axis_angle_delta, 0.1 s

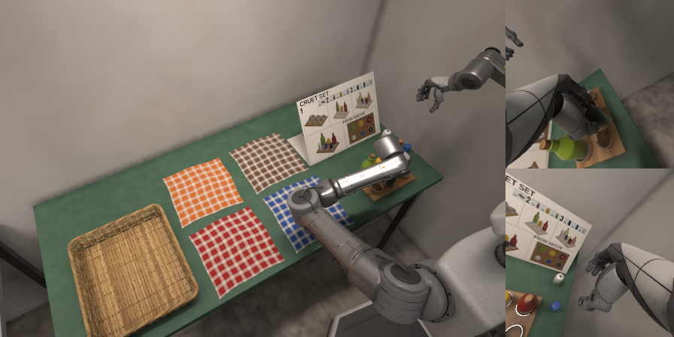R 680 -360 302, 0 0 -100, 99 -11 0, 54, tips 13 16 134, 25 86 135, 7 86 135, -11 87 131. L 520 -156 135, 0 1 -100, -22 97 1, 30, tips 15 -27 134, 25 -73 136, 6 -74 135, -11 -67 131. Base. Camera -28 629 1165, 59 -21 -78, -36 -93 -1

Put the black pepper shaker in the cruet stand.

right position: 0.0 0.0 0.0; rotation: 0.35 -0.36 -0.86 0.1; gripper: 5.4; thumb: 0.0 0.0 0.0; index: 0.0 0.0 0.0; middle: 0.0 0.0 0.0; ring: 0.0 0.0 0.0
left position: 0.7 -3.7 0.1; rotation: -0.25 -0.29 -0.92 1.2; gripper: 1.5; thumb: 0.2 -2.0 -0.6; index: -0.2 1.4 -0.4; middle: 0.0 0.7 -0.2; ring: 0.0 -0.1 0.0
base: 0.0 0.0 0.0
